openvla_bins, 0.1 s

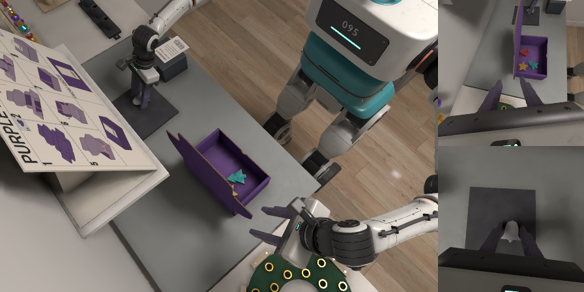R -286 -166 1110, -27 58 77, -61 -72 33, 49. L 103 182 740, -45 8 89, 51 -79 34, 50. Base. Camera 1767, 0 -41 -91

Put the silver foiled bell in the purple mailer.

128 128 128 128 128 128 95 128 128 128 128 128 128 100 128 128 128
